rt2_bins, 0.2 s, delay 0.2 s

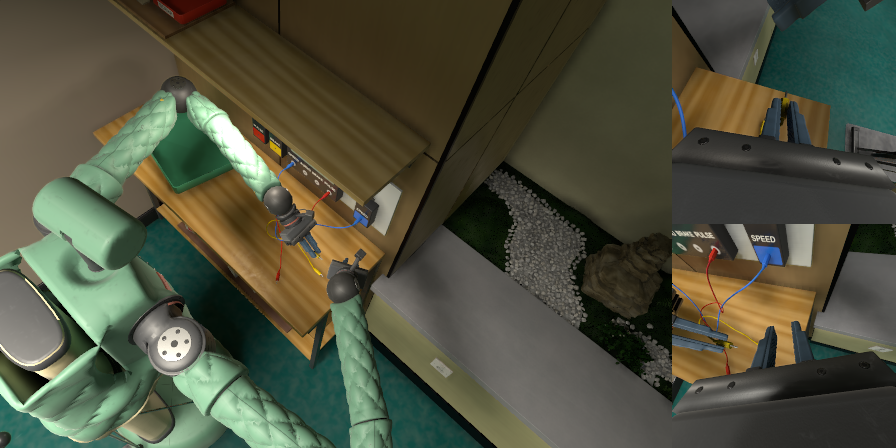R 606 -341 227, 65 33 -68, 45 -89 0, 22. L 569 -223 190, 5 -76 -65, -100 -7 1, 11. Base. Camera 21 -647 1501, 44 29 -85, 68 -73 10

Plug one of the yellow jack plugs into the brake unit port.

0 128 128 128 128 128 128 204 140 160 130 128 128 159 255 128 128 128
